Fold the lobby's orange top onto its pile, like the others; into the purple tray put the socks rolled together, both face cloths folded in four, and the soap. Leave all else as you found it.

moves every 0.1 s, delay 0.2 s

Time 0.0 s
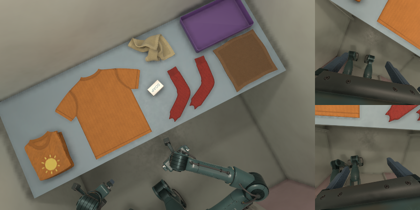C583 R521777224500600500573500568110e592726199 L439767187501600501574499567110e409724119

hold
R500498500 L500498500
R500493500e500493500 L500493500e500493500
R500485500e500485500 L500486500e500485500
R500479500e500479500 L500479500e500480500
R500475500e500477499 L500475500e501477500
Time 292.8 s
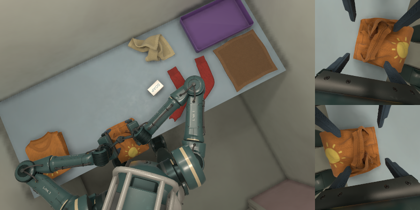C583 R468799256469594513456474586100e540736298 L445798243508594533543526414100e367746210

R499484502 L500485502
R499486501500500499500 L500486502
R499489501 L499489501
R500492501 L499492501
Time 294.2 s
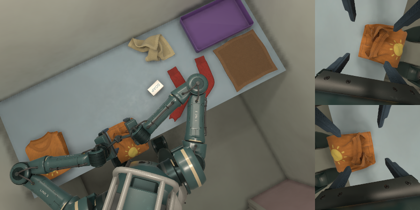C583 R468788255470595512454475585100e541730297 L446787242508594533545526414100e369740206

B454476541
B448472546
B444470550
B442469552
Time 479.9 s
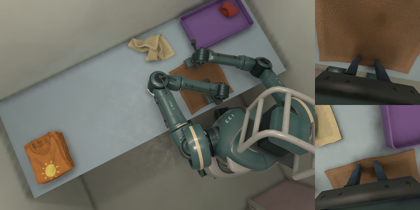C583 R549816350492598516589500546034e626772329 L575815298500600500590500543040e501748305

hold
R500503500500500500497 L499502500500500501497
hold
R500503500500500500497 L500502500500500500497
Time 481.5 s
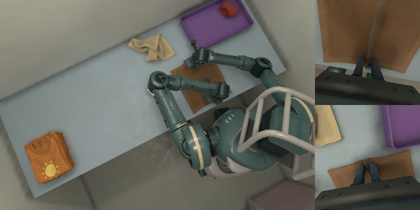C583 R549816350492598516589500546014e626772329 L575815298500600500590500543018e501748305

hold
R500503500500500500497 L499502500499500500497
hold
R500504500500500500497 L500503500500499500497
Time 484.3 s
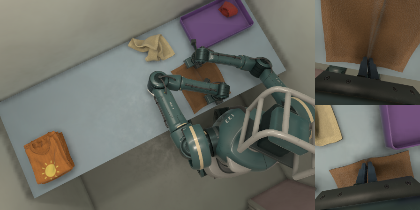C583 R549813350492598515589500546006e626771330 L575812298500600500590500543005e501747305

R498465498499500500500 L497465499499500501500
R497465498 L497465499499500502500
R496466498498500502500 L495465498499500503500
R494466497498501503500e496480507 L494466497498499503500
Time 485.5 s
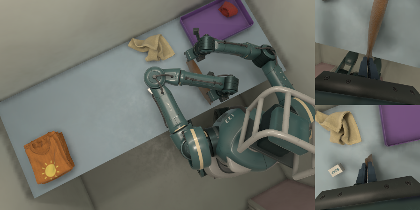C583 R544781347486598512589507545005e621752337 L570779295494600496589507545005e498728305

R500500500
hold
hold
hold
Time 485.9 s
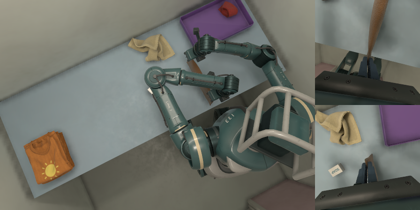C583 R544781347486598512589507545005e621752337 L570779295494600496589507545005e498728305

hold
hold
hold
hold
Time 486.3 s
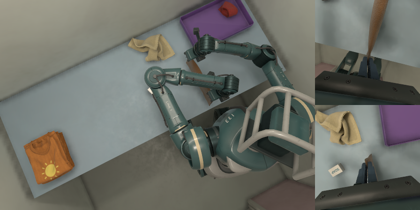C583 R544781347486598512589507545005e621752337 L570779295494600496589507545005e498728305

hold
hold
hold
hold
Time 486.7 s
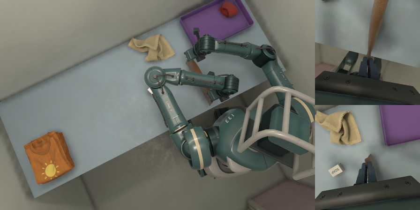C583 R544781347486598512589507545005e621752337 L570779295494600496589507545005e498728305

hold
hold
hold
hold
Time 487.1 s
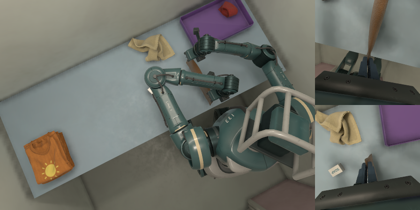C583 R544781347486598512589507545005e621752337 L570779295494600496589507545005e498728305

hold
hold
hold
hold
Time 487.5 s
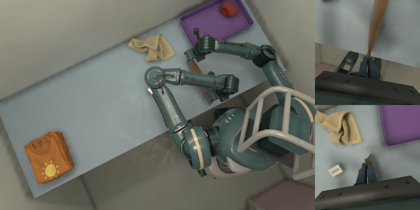C583 R544781347486598512589507545005e621752337 L570779295494600496589507545005e498728305

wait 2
R503505502499501501500 L503505502500500502500
R508510504499501503500 L507510504499500503500
R513515506498501505500 L512515506498500505500
R515517508497500506500 L516518508498500506500
R517518509497500506500 L517519509498500506500
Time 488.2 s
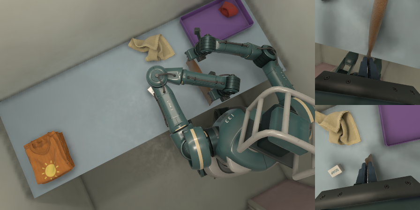C583 R546784349483598511589510545005e627756337 L572782296491599495589511545005e504729307

R518518509497500506500 L517519509497500505500
R518518509497500506500 L518518509497500505500
R518518509497500506500 L519518509498500506500
R518518509498500506500 L518518509498500506500
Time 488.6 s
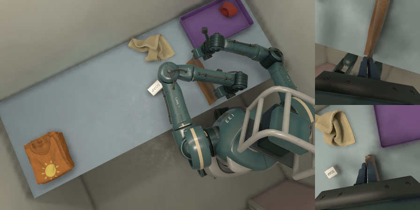C583 R553792352474596506588520544005e639763336 L579791300482598491588520544005e516733311

R517518510498500505500 L517518509498500505500
R517518509497500505500 L517518509497500505500e527508502
R517519509497500505500 L517519509497500505500e527508501
R517519509498500506500 L517519509498500505500e528509500
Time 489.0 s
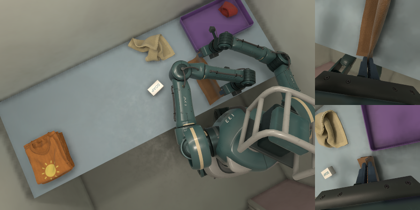C583 R561800356467594503586529543005e649768333 L587799304473596487585530543005e529737313

R516520509497500505500 L517519509498500505500e528509499
R515517508497500505500 L515517508498500505500e527508498
R513516507498500504500 L513516507498500504500e524509497
R510513505499500503500 L511513505499500503500e516510496
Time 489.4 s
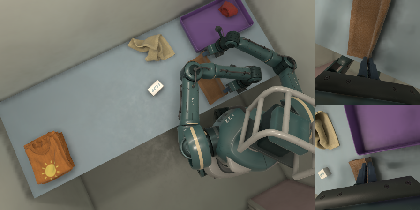C583 R568808360459591499583538541005e658774330 L595807308466592483583538542005e541741313

R507509504499500502500 L507509504e511507497
R504505501 L504505502500500501500e505503498
Le502501499
R500500500
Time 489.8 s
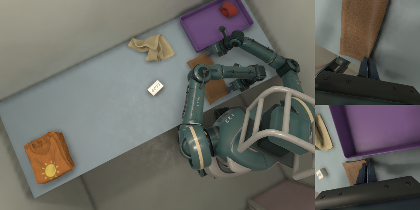C583 R572813362455589497581542541005e662775328 L598812310462591482581542541005e547744311

hold
R500500500500500500533 L500500500500500500533
R501499500 L500499500500500499500
R501497501 L500497500
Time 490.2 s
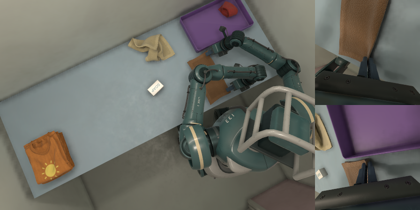C583 R573813362455589497581542541005e662775328 L599812310462591482581542541005e547744311

R501496501 L501496500500500499500
R501497501500500501500 L501497500500500498500
R501497501 L501497501
R501497501 L501497501501500499500
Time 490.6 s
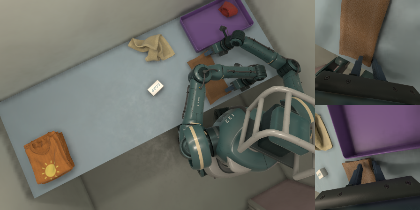C583 R573812362455589497581542541038e662774328 L599811310464591482582541541037e546744312

hold
L500499500500500499500
R500500500
hold
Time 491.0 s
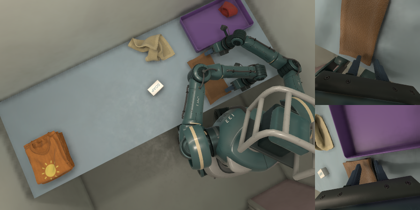C583 R573811362455589497581542541038e662774328 L599810310465592482582539541038e545743312

R501498500 L500499499
R502489501501500497500 L498490498502500497500
R503479502502499495500 L496481498504501494500
R503481501504494494500 L491482497504506492500
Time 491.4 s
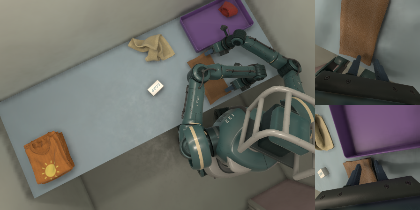C583 R574810362455589497581542541038e662773328 L599809310466592482583538541038e543742312

R504487500505488495500 L487487495504511493500
R505492500506486495500 L484491494504514494500
R505493499506485495500 L483493494503515494500
R505494498506485496500 L481494495503515494500e471490499
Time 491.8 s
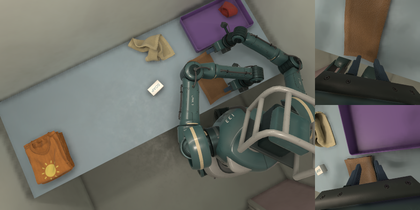C583 R575803363462593498579533552038e661768332 L595802308475596492590526534038e533738313

R505495498506485496500 L480495496503515494500
R505495498507486496500 L479495496503515494500
R505496497507486495500 L479496496504516494500
R505497496506485495500 L480497496504516495500
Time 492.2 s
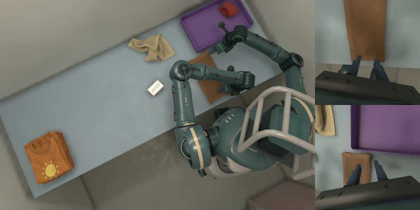C583 R577800362469595499566522571038e661765333 L587799306484599502598516513038e520734312

R505498495506485496500 L481498498503515495500
R505499495506485496500 L483498499503515494500
R505499495506486495500 L485498500503515494500
R505499495506486495500 L488499501504515494500
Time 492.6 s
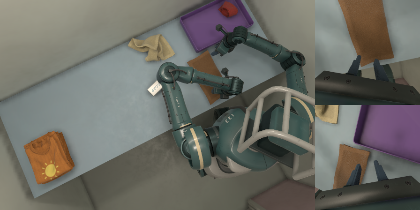C583 R580799360475597502550511586038e661763334 L578798305494599511599507490038e506733308

R505500494506485496500 L490499503504515495500
R504500493504484498500 L491500504503516496500
R503501491501484500500 L492501506502516497500
R502503489500484500500 L492503507501516498500
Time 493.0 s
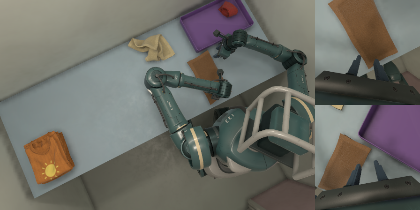C583 R582799358480598506529500596038e663762335 L573797306505598517595501468038e494733303

R502504487500483500500 L492504509502517498500
R503504485500483500500 L491505510502517498500
R503505484500484500500e506498499 L491506511502517498500e484498488
R503507483500484500500 L491508512502517498500
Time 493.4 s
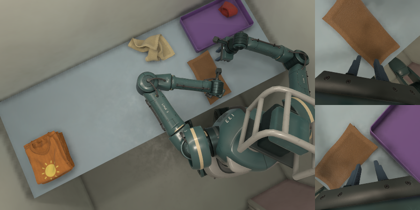C583 R583800353479598501505500600038e665762334 L569799310513598518583499445038e487733298

R502507482500484500500 L491508513502516498500
R502508480500483500500 L490509515502516498500
R502509480500483500500 L490510515502517498500
R502509481500485500500 L492510515502516498500
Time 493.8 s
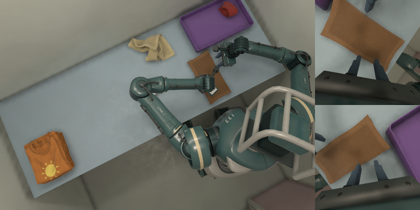C583 R584803345479598496480500598038e667762333 L565802315520597517567499426038e481734293

R502509482500487500500 L493509514502514498500
R502507486500490499500 L494508511502510499500
R501505490500493499500 L496506508502507499500
R500502495500496500500 L498503504501504500500
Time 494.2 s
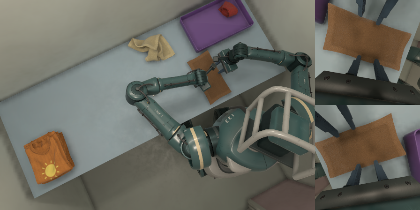C583 R585807337481598491459500591038e668764332 L562806321526595514549499413038e478736290

R500501498
L500500500500500500500
hold
R500500500500500500509 L500500500500500500509
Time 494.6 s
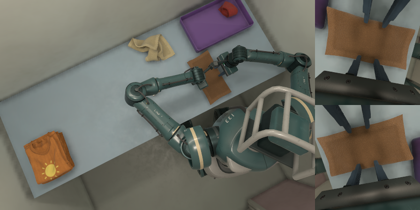C583 R585808335482598491455500589038e668765332 L561807323527595514545500411038e477736290

R500504500 L501503501
R500508500 L503507501
R500510500 L504509501
R500510500 L504508502
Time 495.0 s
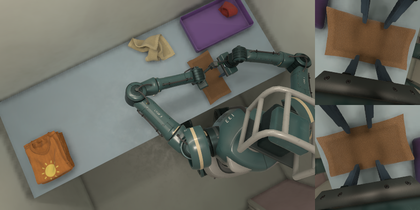C583 R585809335482598491455500589047e668765331 L561809323527595514545500411047e478737290

R500510499 L503508502
R500510499 L503508502499500499500
R499506500 L502505501
L501501500500500500500
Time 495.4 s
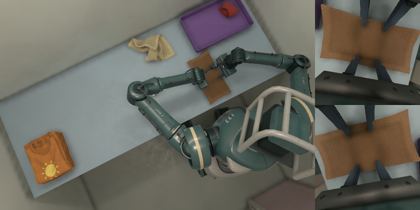C583 R585814335482598491455500589047e668767330 L563812324528595514545500411047e480739291

L500500500
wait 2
R500501500 L500501500
R500502500 L500502500
hold
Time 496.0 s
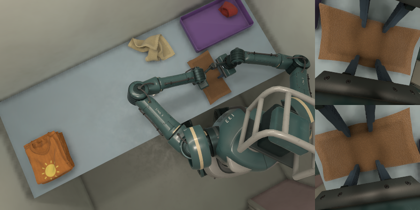C583 R585814335482598491455500589047e668767330 L563813324528595514545500411047e480740292

R500502500 L500502500
R499502500
R499502499 L501502501
hold
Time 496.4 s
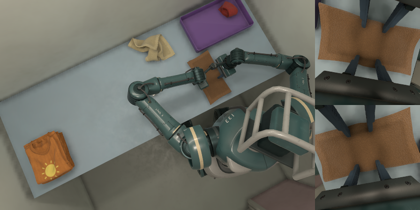C583 R585815335482598491455500589047e668767330 L563813324528595514545500411047e480740291

hold
hold
R500502500 L500502500
hold
R500502500
hold
R500503500 L500503500
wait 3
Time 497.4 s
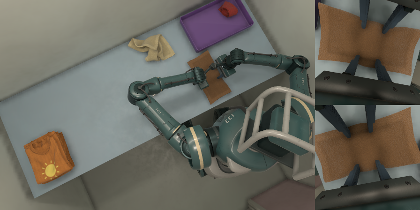C583 R585815335482598491455500589047e668768330 L563813324528595514545500411047e480740292

R500502500500501500497 L500502500500500500497
L500503500
R500503500499500500497 L500503500499500500497
hold
R500502500500500500497 L500503500500500500497
R500503500
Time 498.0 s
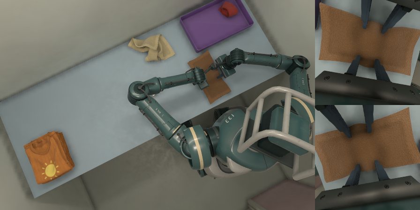C583 R585815335481598490455501589042e668768330 L563813324528595514545500411041e480740292

R500503500500500500497 L500503500499500500497
hold
R500503500500500500497 L500503500500500500497
hold
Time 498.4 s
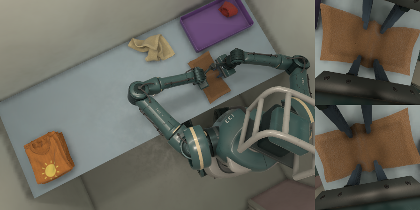C583 R584815335481598491455500589036e668768330 L563813324528595514545500411036e480740292

R500503500500500500497 L500503499500500500497
hold
R500502500500500500497 L499503500499500500497
hold
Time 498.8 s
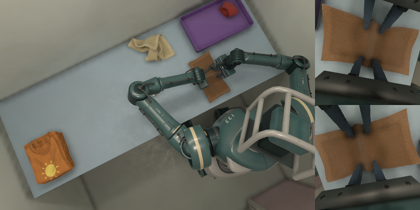C583 R584815335481598491455500589031e668768330 L563813324528595514545500411031e480740292

R501503500500500500497 L500503500499500500497
hold
R500503500499500499497 L500503500500500501497
hold
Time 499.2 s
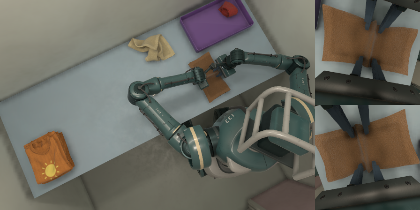C583 R584815335481598491455499589027e668768330 L563813324528595514545500411026e480740292

R500503500500500500497 L500503499500500500497
hold
R501503500500500500497 L499503500499500500497
hold
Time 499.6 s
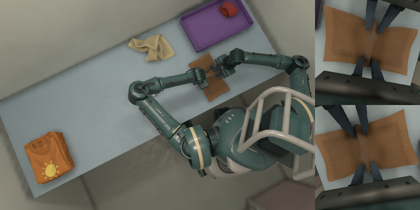C583 R584815335481598491455500589022e668768330 L563813324528595514545500411021e480740292

R501503500500500499497 L500504500499500500497
hold
R500503500499500500497 L499503499500500500497
hold
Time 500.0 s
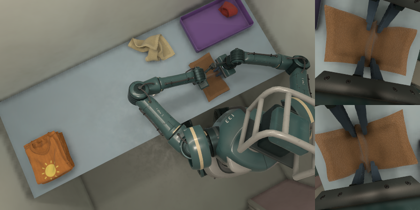C583 R584815335481598491455500589019e668768330 L563813324528595514545500410017e480740292

R500503499500500500497 L499503500500500501497
hold
R501503500500500499497 L500504500499500500497
hold
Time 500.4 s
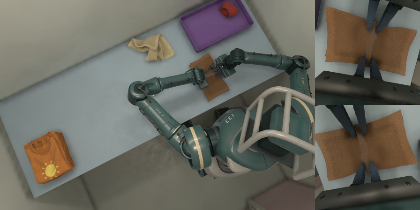C583 R584815335481598491455500589016e668768330 L563813324528595514544500410015e480740292

R500503500499500500497 L499503500500499500497
hold
R501503499500500499497 L499503500499500501497
R501503499500500499500
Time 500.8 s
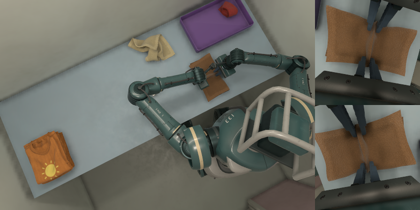C583 R584815335481598490455500589014e668768330 L563813324528595514545500411013e480740292

R500503499500500500497 L500504500500500500500
L500503500
hold
L499503500499500500497
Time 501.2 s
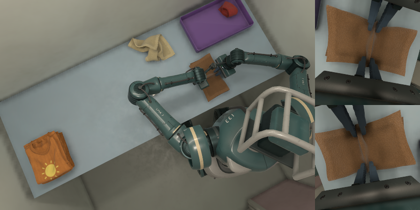C583 R584815335481598491455499589012e668768330 L563813324528595514545500411012e480740292

R501503500499500499497
hold
R500503500 L500504500
hold
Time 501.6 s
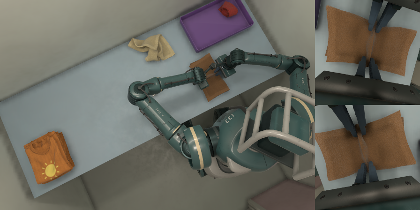C583 R584815335481598491455500589010e668768330 L563813324528595514545499411012e480740292

L499503500
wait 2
R500494500500500500497 L499494500500500501496
R501484500 L499484500
R501473501 L500473501
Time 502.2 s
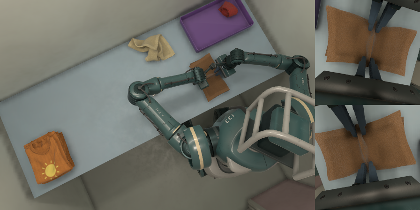C583 R584814335481598490455500589008e668767330 L563812324528595514545500411010e480740292

R501466501 L500466501
R500462502501500500497 L500463503501500501497
R500462504503500501504 L499462504503500502500
R499462508504500502500 L498462507504500502497e499475498
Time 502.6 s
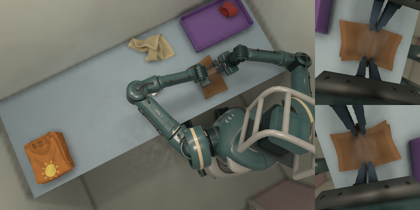C583 R584800335481598491455500589007e667762333 L563799325527595514545501411009e479733291

R498463511504500502500 L497463512504500502500
R496465514505500502500 L496465515505500503500
R496467517505500502500 L496468517505500503500
R496470521506500503500 L496471522506500503500
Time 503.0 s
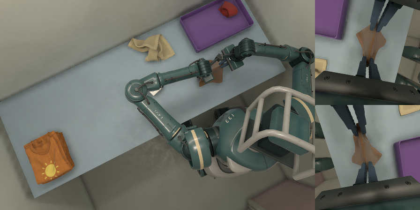C583 R583784339478598497455492589007e666754336 L562782329524595521545508411009e479723290

R496475525507500504500 L496474526507500504500
R496479528507500504500 L496478528507500504500
R497482528506500503500 L497482528506500503500
R498487524505500502500 L498488524505500502500e507492504
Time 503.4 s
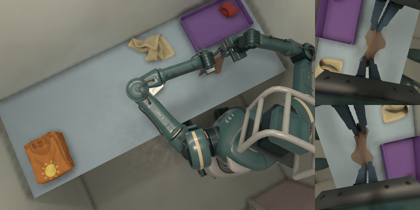C583 R582772350473596506456482588007e665749338 L560771340519594529544518412009e482717292

R498491518504500502500 L499492517504500502500
R499496510 L499496509
L499499503
hold
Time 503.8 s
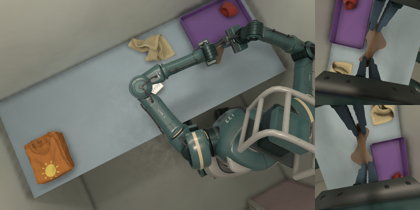C583 R581768358471595511456476587007e664746339 L560767347517592534544524413009e484715293

hold
hold
hold
hold
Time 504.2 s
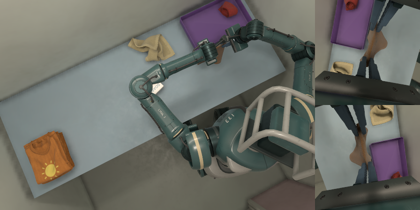C583 R581768358471595511456476587007e664746339 L560767347517592534544524413009e484715293

hold
hold
hold
hold
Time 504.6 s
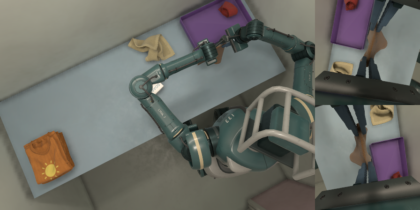C583 R581768358471595511456476587007e664747339 L560767347517592534544524413009e484715293

hold
hold
hold
hold
